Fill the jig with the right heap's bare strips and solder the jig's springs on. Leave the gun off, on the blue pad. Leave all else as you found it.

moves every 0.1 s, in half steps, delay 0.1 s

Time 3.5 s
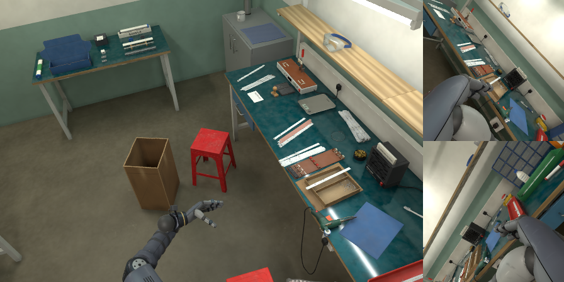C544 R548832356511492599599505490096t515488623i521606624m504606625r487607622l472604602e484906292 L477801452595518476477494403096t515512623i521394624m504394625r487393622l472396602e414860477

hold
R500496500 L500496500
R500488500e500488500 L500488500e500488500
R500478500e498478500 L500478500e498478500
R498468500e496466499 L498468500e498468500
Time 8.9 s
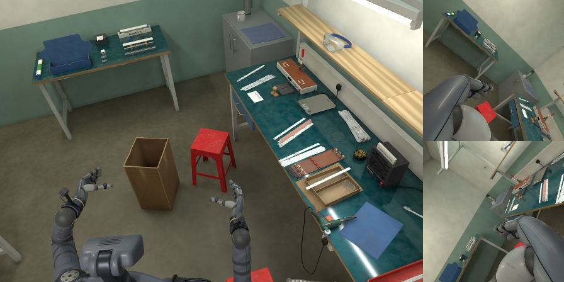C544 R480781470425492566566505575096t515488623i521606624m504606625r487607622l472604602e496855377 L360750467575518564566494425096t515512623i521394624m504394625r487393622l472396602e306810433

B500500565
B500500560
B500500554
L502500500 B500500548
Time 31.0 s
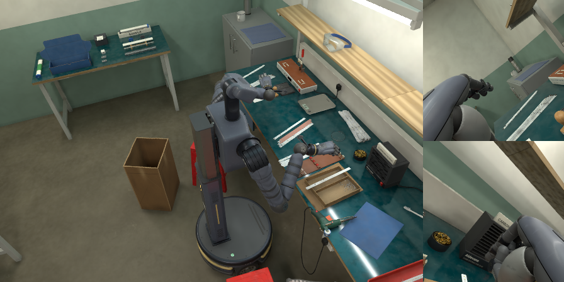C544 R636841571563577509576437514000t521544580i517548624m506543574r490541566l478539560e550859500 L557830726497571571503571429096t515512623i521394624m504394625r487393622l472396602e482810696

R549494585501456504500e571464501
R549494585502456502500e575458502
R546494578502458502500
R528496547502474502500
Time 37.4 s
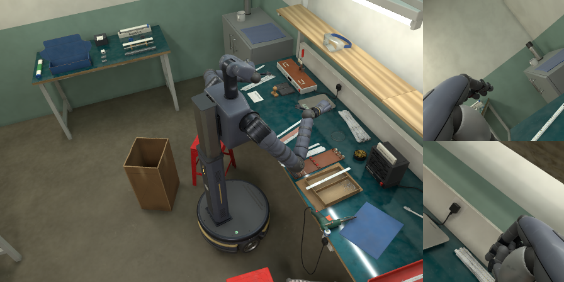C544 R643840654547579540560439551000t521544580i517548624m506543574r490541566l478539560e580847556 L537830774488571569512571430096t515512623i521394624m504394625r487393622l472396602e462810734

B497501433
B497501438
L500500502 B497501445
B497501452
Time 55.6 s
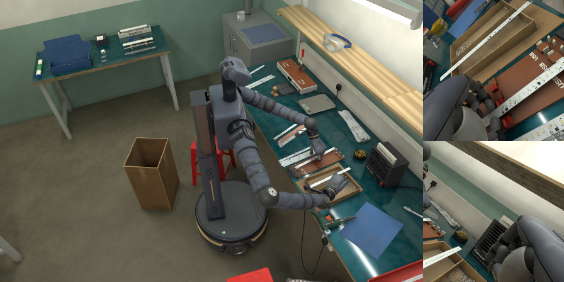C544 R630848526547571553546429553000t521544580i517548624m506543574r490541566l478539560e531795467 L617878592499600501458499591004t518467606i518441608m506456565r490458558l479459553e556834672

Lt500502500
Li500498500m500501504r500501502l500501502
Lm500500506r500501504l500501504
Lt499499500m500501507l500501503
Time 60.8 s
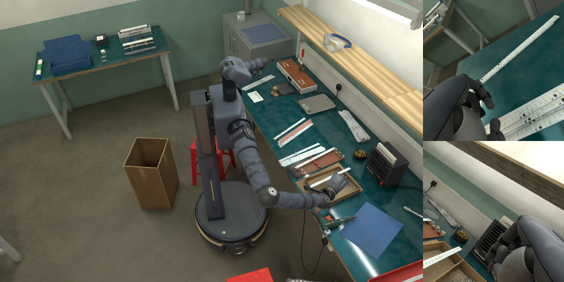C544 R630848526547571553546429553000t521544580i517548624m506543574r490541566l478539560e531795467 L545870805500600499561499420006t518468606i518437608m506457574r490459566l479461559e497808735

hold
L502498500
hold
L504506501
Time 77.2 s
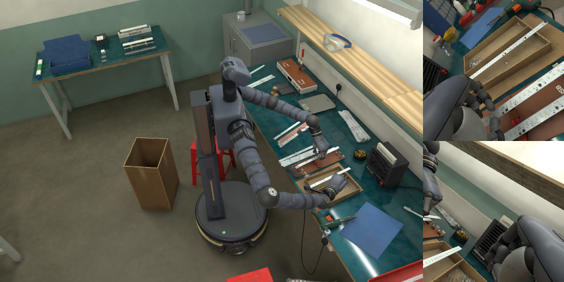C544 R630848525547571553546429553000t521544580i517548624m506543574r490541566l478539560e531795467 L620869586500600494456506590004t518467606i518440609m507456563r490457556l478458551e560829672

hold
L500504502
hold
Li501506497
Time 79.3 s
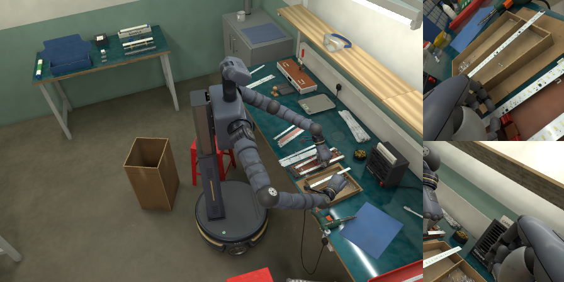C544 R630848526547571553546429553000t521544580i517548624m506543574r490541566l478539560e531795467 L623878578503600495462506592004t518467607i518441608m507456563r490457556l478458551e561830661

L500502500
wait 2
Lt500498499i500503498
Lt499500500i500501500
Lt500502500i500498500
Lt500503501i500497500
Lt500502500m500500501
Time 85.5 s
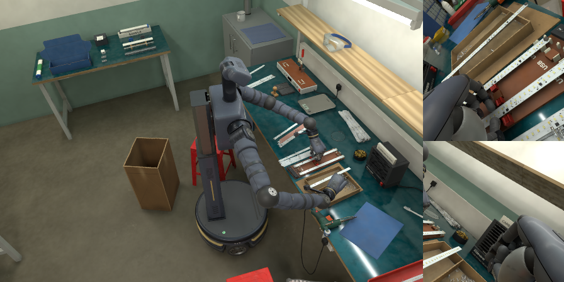C544 R630848526547571553546429553000t521544580i517548624m506543574r490541566l478539560e531795467 L617878592503600497462504592003t518467606i519441608m507456566r490459559l478459554e557832676

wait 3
L500504500502500500500
hold
L500506500
L500508500
hold
hold
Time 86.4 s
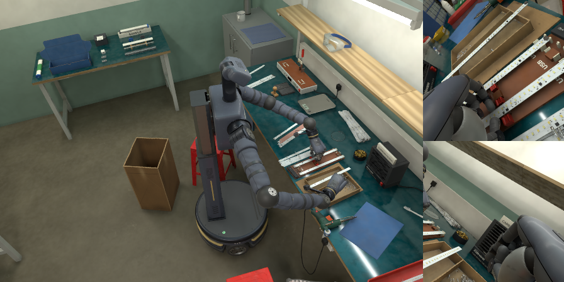C544 R630848526547571553546429553000t521544580i517548624m506543574r490541566l478539560e531795467 L617878592503600497462504592003t518467606i519441608m507456566r490459559l478459554e557832676

L500504500
L500500502
L500496500
L500494500
hold
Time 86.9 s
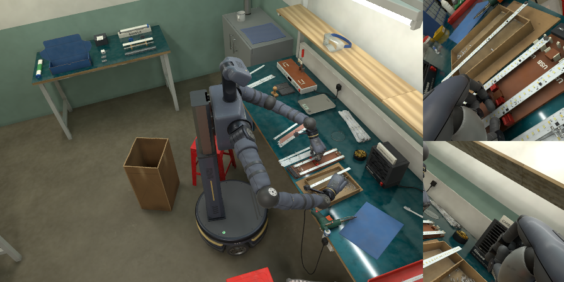C544 R630848525547571553546429553000t521544580i517548624m506543574r490541566l478539560e531796467 L617878592503600498462503592003t518467606i519441608m507456566r490459559l478459554e557832676

hold
hold
L500500502498502500500
L500500502497504497500
hold
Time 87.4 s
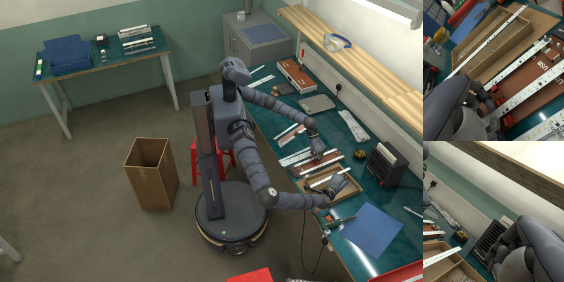C544 R630848525547571553546429553000t521544580i517548624m506543574r490541566l478539560e531795467 L617877592503600497462504593003t518467606i519441608m507456566r490459559l478459554e557832676

hold
L500502500
L500504500
L500506500
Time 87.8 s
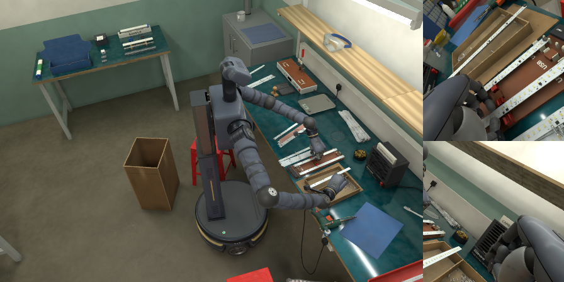C544 R630848525547571553546429553000t521544580i517548624m506543574r490541566l478539560e531795467 L617877592504600496464505593003t518467606i519441608m507456566r490459559l478459554e556832677

L500506500
hold
hold
hold
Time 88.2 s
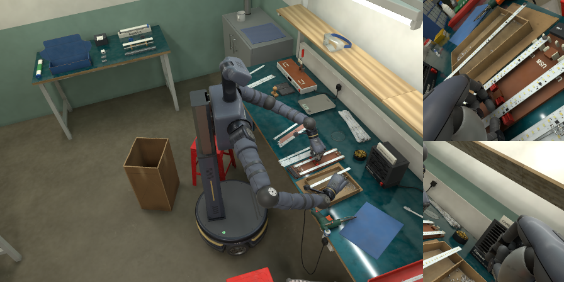C544 R630848526547571553546429553000t521544580i517548624m506543574r490541566l478539560e531795467 L617878592504600496464505593003t518467606i519441608m507456566r490459559l478459554e556832677

L498502498
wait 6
Lt500498499i500502499
Lt501500500i500501500
Lt500502500i500498500
L498502498t500503500i500497500
hold
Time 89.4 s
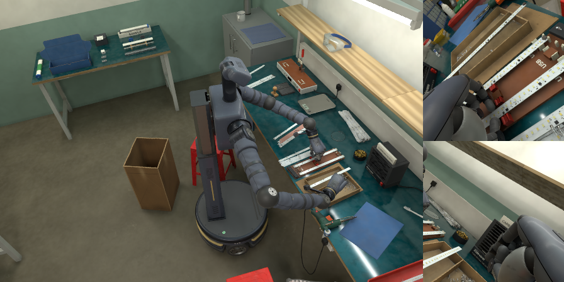C544 R630848526547571553546429553000t521544580i517548624m506543574r490541566l478539560e531795467 L617879592504600496464505593005t518468606i518440608m507456566r490459559l478459554e556832677

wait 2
Lt500499500i500499500m500500502r500500502l500500501
Lm500501505r500501504l500500502
Lm500500505r500501504
Lm500500504r500500502l500500502
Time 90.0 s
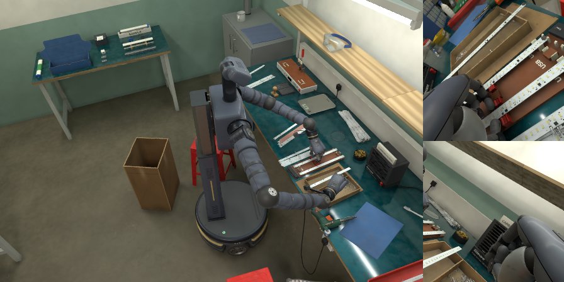C544 R630848525547571553546429553000t521544580i517548624m506543574r490541566l478539560e531795467 L617879592504600496464505593007t518469606i518438608m507456569r490460561l478459555e556833676

L498486508500496500500r500500502
L494462519500492500500l500500501
L487452542500480502500l500500501
L476462571500466502500m500500501r500500501l500500501
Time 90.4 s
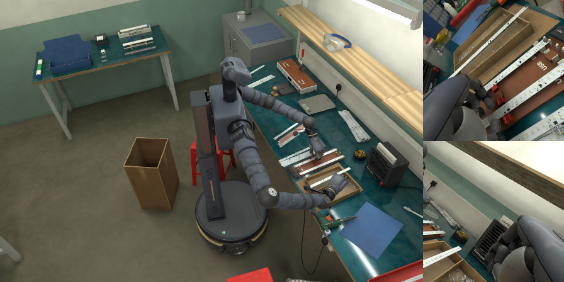C544 R630848525547571553546429553000t521544580i517548624m506543574r490541566l478539560e531795467 L616875594504600496461505592007t518469606i518437608m507456573r490460564l478459557e556832679

L472476592500456502500r500500501l501501502
L468480597500452502500r500500501
L468480597499450504500
L469480596501452504500m499500501l500501501
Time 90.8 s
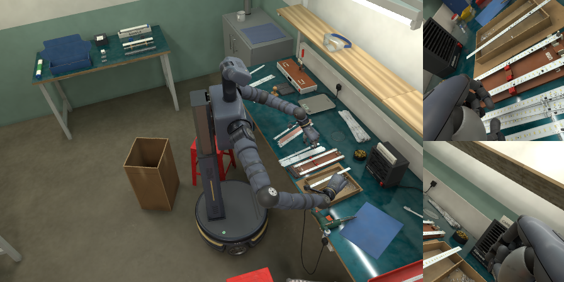C544 R630848526547571553546429553000t521544580i517548624m506543574r490541566l478539560e531796467 L611868611504600497435505576007t518469606i518437608m507456573r490460565l479460559e546833695

L468480597502452502500
L470480598502452502500
L470480598501452504500
L468480597499452504500e448480552
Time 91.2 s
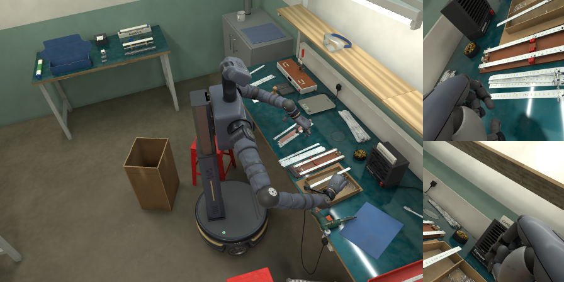C544 R630848525547571553546429553000t521544580i517548624m506543574r490541566l478539560e531796467 L604864633504600498412504548007t518469606i518437608m506456574r490460566l478461559e533833708

L468482597500452502500e446476552
L470482598502452502500
L468482597501452504500
L468482597501450504500
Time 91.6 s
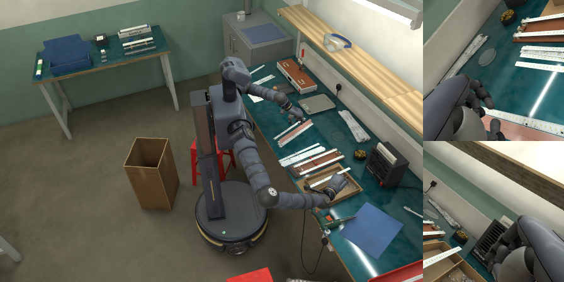C544 R630848526547571553546429553000t521544580i517548624m506543574r490541566l478539560e531796467 L597859654503600499401503513007t518469606i518437608m506456574r490460566l478461559e521828720

L468484597502450502500
L468486597502452502500
L468488599499454504500
L468490599499454504500
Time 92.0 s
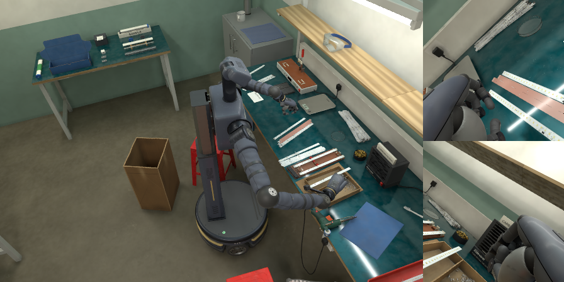C544 R630848526547571553546429553000t521544580i517548624m506543574r490541566l478539560e531796467 L589856675501600500403501476007t518469606i518437608m506456574r490460566l478461559e510821728

L466490599502456502500e450438534
L464490599502458500500e448426532
L464492599500458500500e449420528
L464496599500460500500
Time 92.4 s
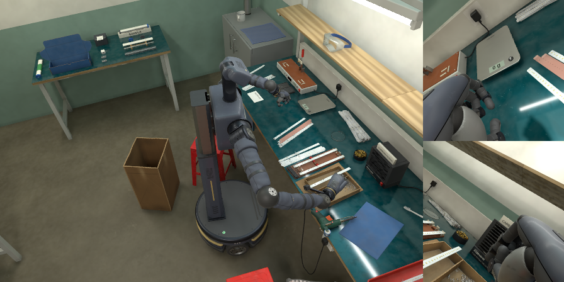C544 R630848526547571553546429553000t521544580i517548624m506543574r490541566l478539560e531795467 L582853697500600499416500446007t518469606i518437608m506456574r490460566l478461559e498808735

L466496599502460500500
L464498599502460502500
L464498601500460502500
L464500601500460500500
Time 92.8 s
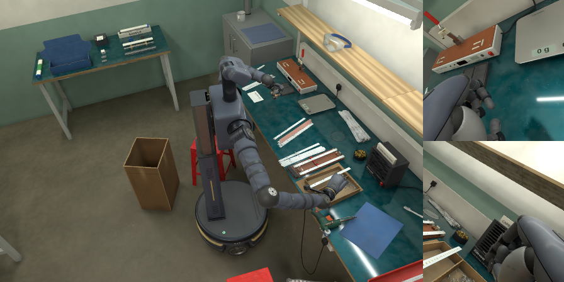C544 R630848526547571553546429553000t521544580i517548624m506543574r490541566l478539560e531795467 L574853718500600500436500423007t518469606i518437608m506456574r490460566l478461559e489788739

L462500598500458500500
L462500600502458500500
L464498601502460500500
L464500599500460500500
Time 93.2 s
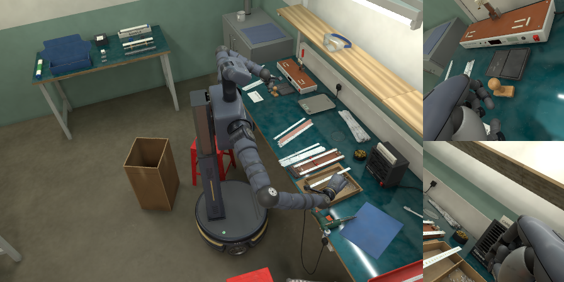C544 R630848525547571553546429553000t521544580i517548624m506543574r490541566l478539560e531795467 L566853740500600500463500407007t518469606i518437608m506456574r490460566l478461559e485770738

L464500599500460502500
L464502601502460502500
L466508599502460500500
L470516598500458500500
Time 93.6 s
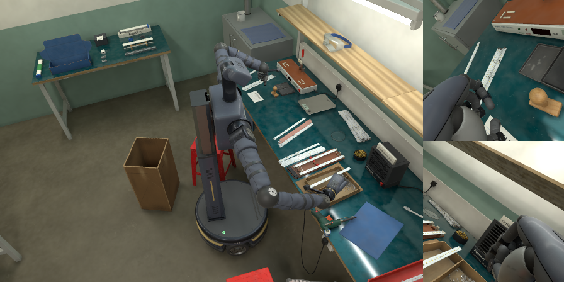C544 R630848525547571553546429553000t521544580i517548624m506543574r490541566l478539560e531795467 L558853762500600499493499400007t518469606i518437608m506456574r490460566l478461559e484766737

L477524597500458500500
L481532594502460500500
L486538589502462500500
L489544586502462500500
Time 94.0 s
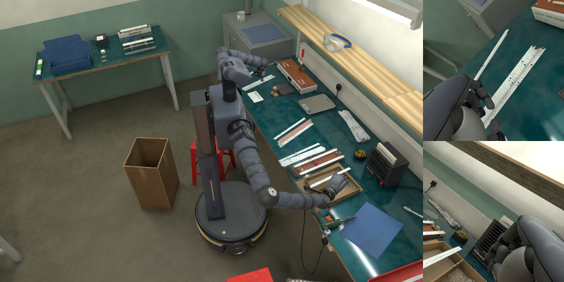C544 R630848526547571553546429553000t521544580i517548624m506543574r490541566l478539560e531795467 L552858783500600499523499403007t518469606i518437608m506456574r490460566l478461559e486776739

L492548584502462500500
L494552583502462500500
L497542561502472500500
L500522527502488502500
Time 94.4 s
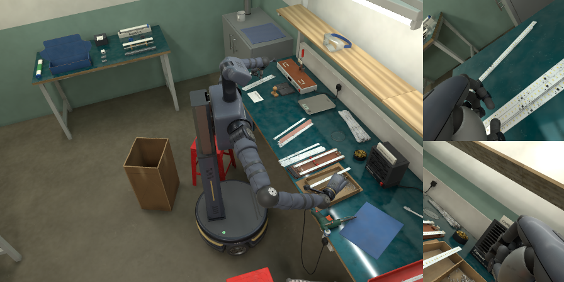C544 R630848526547571553546429553000t521544580i517548624m506543574r490541566l478539560e531795467 L549868802500600499550499414007t518469606i518437608m506456574r490460566l478461559e495801737

hold
hold
hold
hold
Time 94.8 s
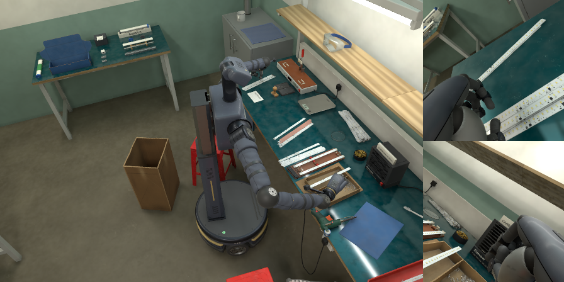C544 R630848525547571553546429553000t521544580i517548624m506543574r490541566l478539560e531795467 L549870805499600499555500416007t518469606i518437608m506456574r490460566l478461559e500806736

hold
L502498500
hold
hold
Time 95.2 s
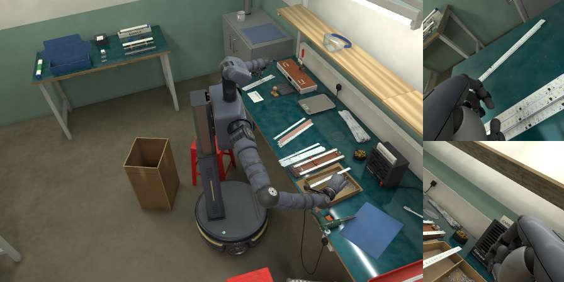C544 R630848526547571553546429553000t521544580i517548624m506543574r490541566l478539560e531795467 L549870805499600500555500416007t518469606i518437608m506456574r490460566l478461559e500806736

hold
L503520495495500495500t500503500i499497499
L505540489492500492500
L504544491491502494500
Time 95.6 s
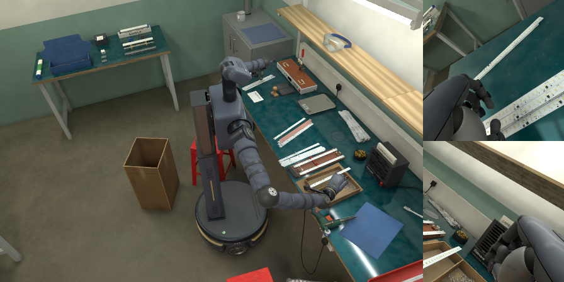C544 R630848526547571553546429553000t521544580i517548624m506543574r490541566l478539560e531795467 L550873804502600497555497416009t518470606i518436608m506456574r490460566l478461559e501806735

L504536493493502496500
L503524497497500497500
L502516498
L500508500
